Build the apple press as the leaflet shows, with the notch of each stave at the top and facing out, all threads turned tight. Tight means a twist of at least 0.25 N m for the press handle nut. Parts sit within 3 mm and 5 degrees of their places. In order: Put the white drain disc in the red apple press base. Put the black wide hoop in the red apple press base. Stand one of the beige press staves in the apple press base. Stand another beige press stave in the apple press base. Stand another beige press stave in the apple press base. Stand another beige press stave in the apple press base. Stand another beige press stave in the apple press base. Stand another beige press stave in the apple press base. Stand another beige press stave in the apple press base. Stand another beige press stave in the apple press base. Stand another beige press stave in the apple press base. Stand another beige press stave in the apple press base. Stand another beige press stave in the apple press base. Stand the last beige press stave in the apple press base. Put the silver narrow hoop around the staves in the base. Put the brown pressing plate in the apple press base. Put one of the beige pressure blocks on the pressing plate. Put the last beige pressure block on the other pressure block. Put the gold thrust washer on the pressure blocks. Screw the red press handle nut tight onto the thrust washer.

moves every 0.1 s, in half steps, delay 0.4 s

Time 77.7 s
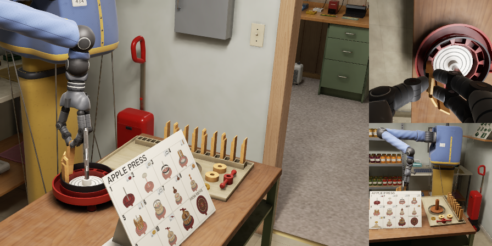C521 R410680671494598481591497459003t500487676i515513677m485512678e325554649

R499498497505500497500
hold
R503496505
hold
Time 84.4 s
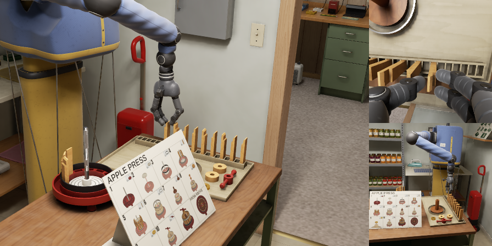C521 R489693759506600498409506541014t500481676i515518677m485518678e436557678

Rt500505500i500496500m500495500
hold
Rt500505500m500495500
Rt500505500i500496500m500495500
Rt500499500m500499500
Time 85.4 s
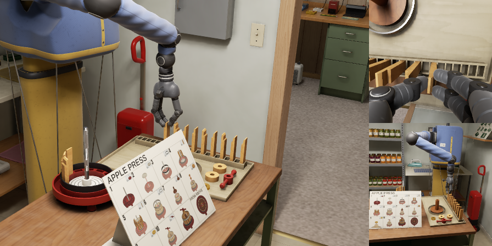C521 R489694759506600498409506541005t500485677i515514678m485513679e436558678

Ri500492497
hold
R501482503
R501450503
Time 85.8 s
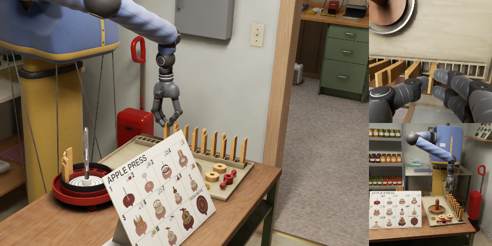C521 R489694759506600498409506541003t500487676i515514678m485512678e436558678

R494426494500508500500e480448489
R482420477500522500500e461444476
R467436449502538501500e431462454
R451460420504554499500e398486432
R440478402507564498500e378498425
R436488396507570498500e368504428
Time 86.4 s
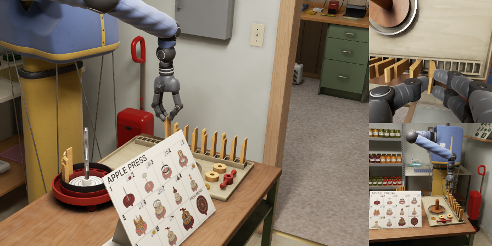C521 R488685759506600498410506543003t500487676i515514678m485512678e434552677

R436486396505574497500e365504436
R437484399503578497500e365506444
R436484400502578494500e362506451
R437486399502580494500e364506460
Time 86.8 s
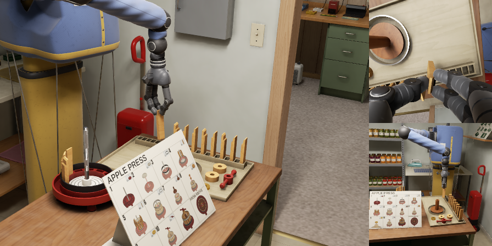C521 R479676743507600499431506572003t500488676i515514678m485512678e415547665

R435484398502580494500e363504467
R436484396502580494500e370504477
R437484399500578494500e375504483
R437486399497576495500t500509496i500491496m500491496e385506491
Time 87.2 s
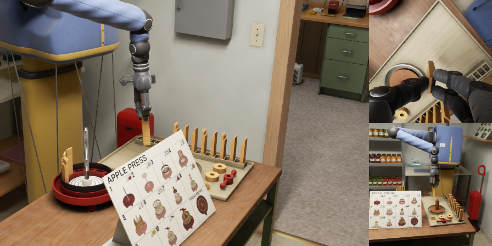C521 R466674721509600498479504598003t500488676i515514678m485512678e387547654

R437484399497572495500e387506496
R437486399497568497500e395508498
R445492412497558497500e415510501
R459512433496544499500e445516500
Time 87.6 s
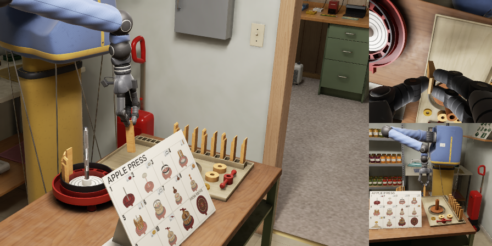C521 R453671699512599494536502593003t500488676i515514678m485512678e360548648

R475522460496528499500e470518501
R490512486
hold
hold
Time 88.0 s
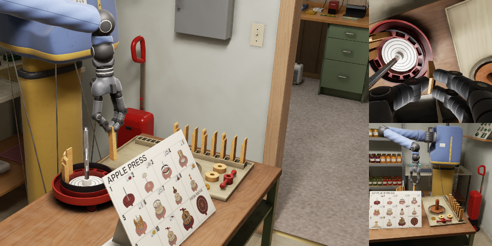C521 R440669678510599487575500566003t500487676i515513677m485512678e339549648

hold
hold
R499514504497494497500
R498530506495486496500
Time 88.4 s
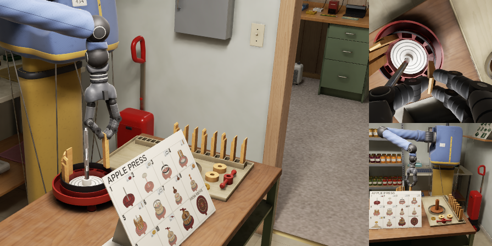C521 R437672672509598485583501556003t500487676i515513677m485512678e335551648

R496532507
R500522506
R501510504
R501502504
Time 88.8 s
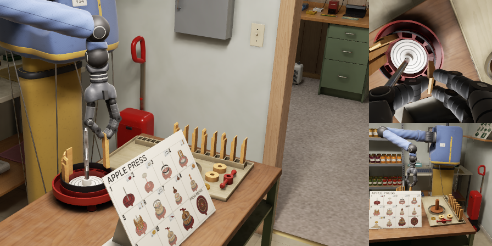C521 R437673673510598484582501557003t500487676i515513677m485512678e335551648

hold
hold
R501502503499498497500
R501508504
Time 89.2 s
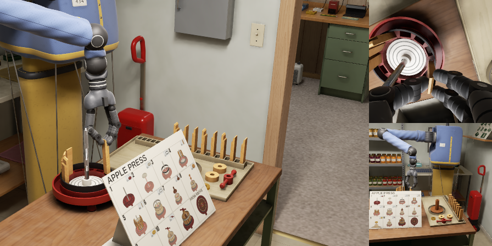C521 R437678673512598483579501561003t500487676i515513677m485512678e335555648

R498506506
R498502506502500501500
R502498501506500502500
R506498494511500506500
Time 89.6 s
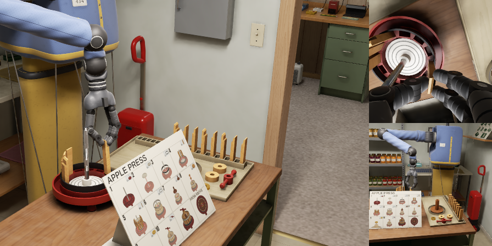C521 R437679673513598483579500562003t500487676i515513677m485512678e334555648

R509498486513500511500
R512500483513500513500e532488498
R510500489508500509500e520490498
Re504498499
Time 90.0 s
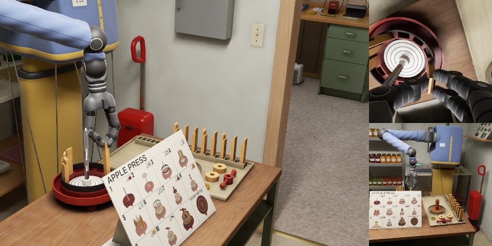C521 R437680673512598486579499562003t500487676i515513677m485512678e334556648

hold
hold
R503504497502500507500
R507512492504500512500
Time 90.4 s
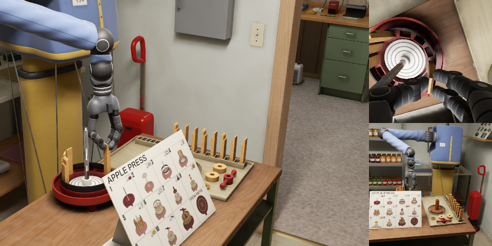C521 R439681670505600493579500562003t500487676i515513677m485512678e339554647

R508516494502500513500
R504516499499500510500
R501512503496500505500
R497508503497500503500
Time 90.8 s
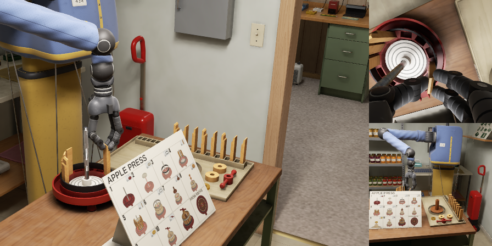C521 R439682669502600494579502562003t500487676i515513677m485512678e340554647

R497502503
hold
hold
Rt500507498i500494498m500494498
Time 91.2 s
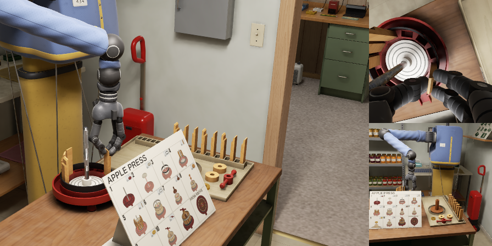C521 R440685668496600494578507562003t500487676i515513677m485511678e348555647

Rt500503499i500498499m500498499
Rt500499500i500501500m500501500
Rt500498499i500503500m500503500
Rt500497499i500504500m500504500
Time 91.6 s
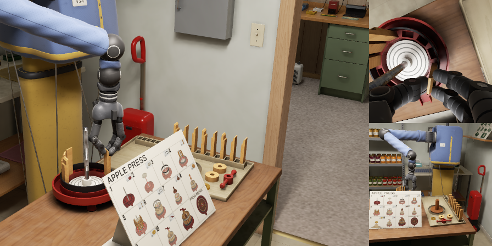C521 R439685668496600494578507562003t500487676i515513677m485511677e349555647

Ri500504501
Rt500499500
hold
R499494504i500504502
R499468504i500505502
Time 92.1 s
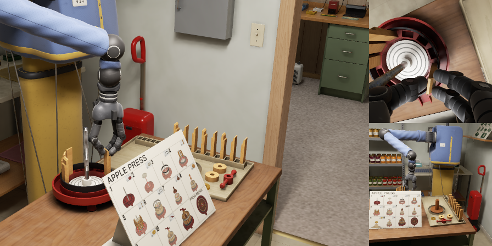C521 R439686668496600494578507562008t500483676i515514676m485514677e349555647

R503442509500494500500t500499500i500503501m500502500
R523438537501478498500i500499500e516470503
R544458570500458500500i500499501m500502501e547472503
R562482593502446501500t500499501e577486505
R565500600502440501500e585500505
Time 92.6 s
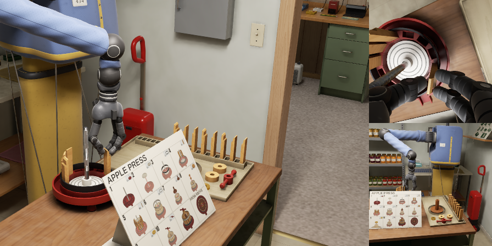C521 R439684669496600494578507562011t500483676i515517677m485515677e348554647

R569504603503434499500e592500510
R564510604503430499500i500501500e596504515
R564508604504428501500e595506517
R567504603504426501500e600502523
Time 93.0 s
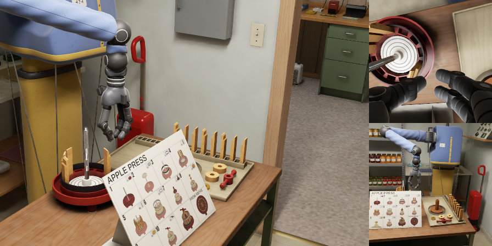C521 R447675680498600494560506580014t500481676i515517678m485517678e357549648

R568506605504426499500e599504527
R566508605503426499500e597506531
R565506602502426501500e603506539
R566508605502428501500e604504543
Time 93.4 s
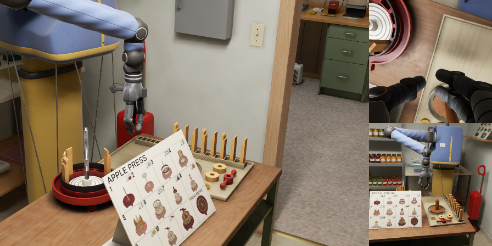C521 R461677701500600495515505599014t500481677i515518678m485518678e379548651

R566508605502430501500e604504550
R567506603502432501500e602504555
R567506603501436503500e600504559
R564508600501442503500e597506564
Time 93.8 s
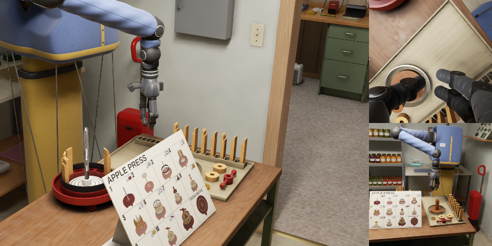C521 R475679722501600497462503592015t500481677i515518678m485518678e402548659

R551520580502454501500e575516553
R534532556500466500500e551524536
R516524527501482498500e524518517
R503510509e504510501
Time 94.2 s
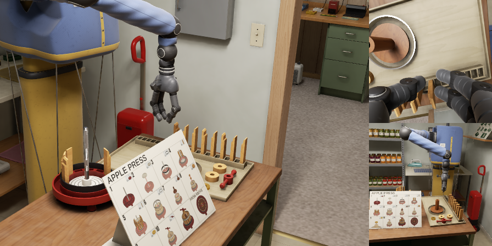C521 R487681741501600499426501567015t500481677i515518678m485518678e425548671

Re497504497
hold
R501500504500500500500
R503514505
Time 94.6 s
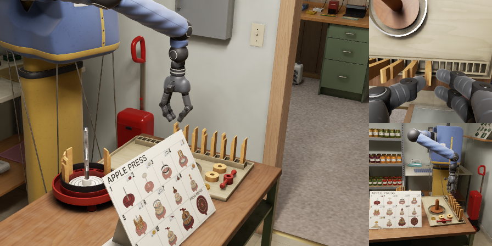C521 R497687756499600500409500541015t500481677i515518678m485518678e438551681

R503526503
R501530503
R499526502
R499516504
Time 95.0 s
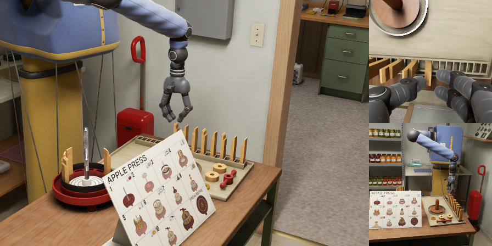C521 R497687756500600500409500541015t500481677i515518678m485518678e438551680

R499508502
hold
hold
hold
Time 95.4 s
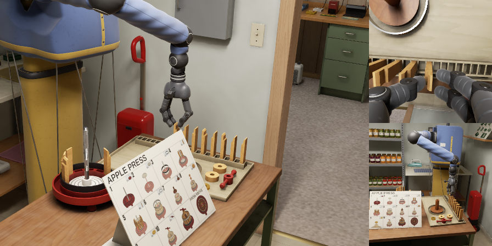C521 R497693756500600500409500541015t500481677i515518678m485518678e439556681

Rt500505500i500494500m500495500
hold
Rt500506500i500494500m500495500
Rt500506500i500494500m500495500
Rt500502499i500498499m500499499
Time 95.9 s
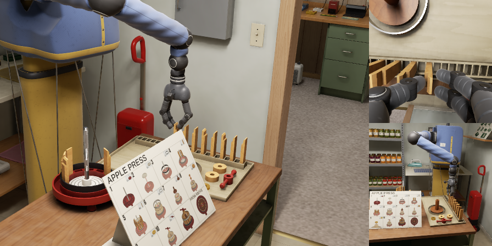C521 R497694756500600500409500541015t500481677i515518678m485518678e439557681

Rt500505497i500495497m500496498
Rt500510495i500492496m500493497
Rt500512494i500490496m500491496
hold
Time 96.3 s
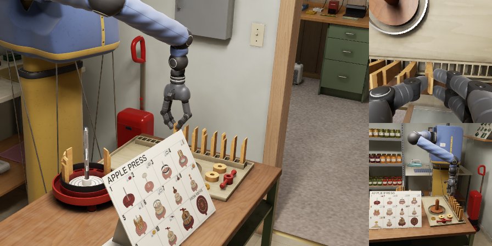C521 R497694756500600500409500541005t500486677i515513679m485513679e439557681

Rt500511495
R499480504
R501452504
R500428494500498500500
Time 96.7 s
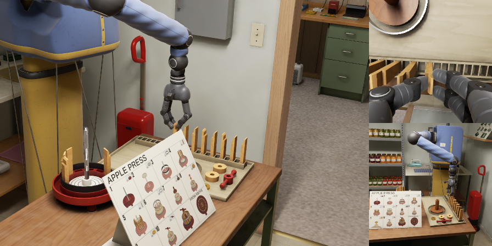C521 R497694756500600500409500541003t500487676i515512678m485512678e439557681

R495420477501496498500e463444477
R491436444503492499500e444450464
R486460411504490501500
R485480387504488501500
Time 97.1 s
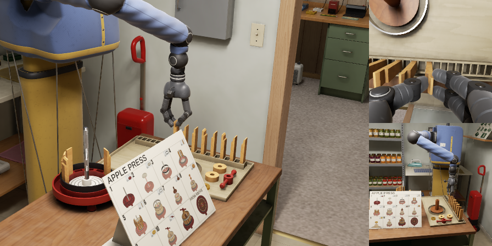C521 R497690756500600500409500541003t500487676i515512678m485512678e438554680

R485490381504488499500
R485490381504488499500e417490453
R485488383504486499500e419490458
R480486384504486499500e422490463
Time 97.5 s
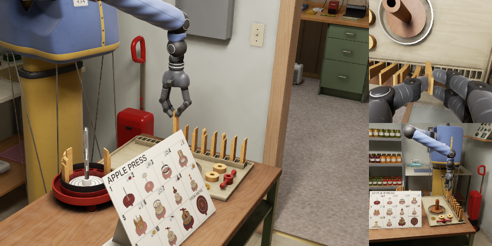C521 R496677745501600502407500536003t500487676i515512678m485512678e427544674

R475486386504486499500e426492469
R469486386504486501500e427490471
R459488389504484501500e429492474
R452486393504484499500e424494474
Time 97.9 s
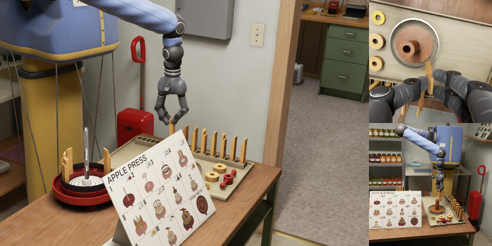C521 R493676719500600506404499527003t500487676i515512678m485512678e410542663

R440486397504484499500e420496475
R429486402504486501500e420492479
R423486411504486501500
R417486419504486501500
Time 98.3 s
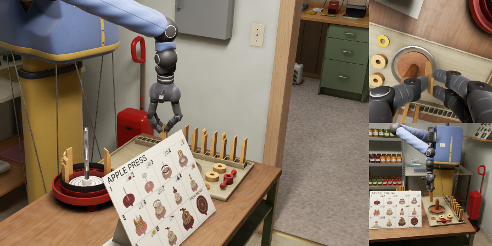C521 R486673695499600510401498517003t500487676i515512678m485512678e394539657

R409488427503488503500e408524479
R402488433503488503500
R396490438503488503500
R409498450504488501500
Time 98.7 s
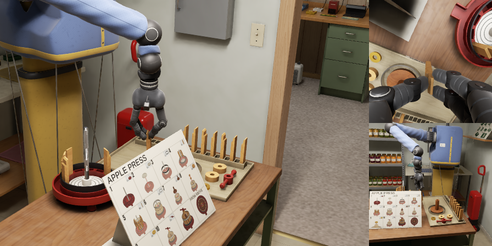C521 R472671674498599514400497506003t500487676i515512678m485512678e376537652

R432514464502492501500
R460520480501496503500
R485512493
R497502501
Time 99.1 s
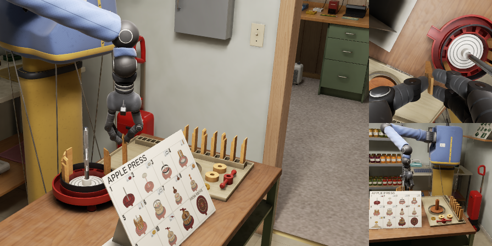C521 R452669659496599516400496497003t500487676i515512678m485512678e356540649

hold
hold
R500510500500498500500
R501524498503496499500
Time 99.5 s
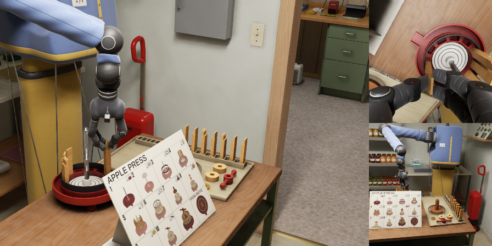C521 R442673654495598518400496493003t500487676i515512678m485512678e348542648

R502528501e520516498
R501522503502498501500
R503510505
hold
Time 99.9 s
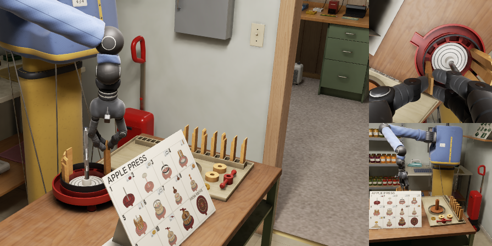C521 R442673653494598518400496493003t500487676i515512678m485512678e349542648

hold
hold
R499502502
R502506501501502498500
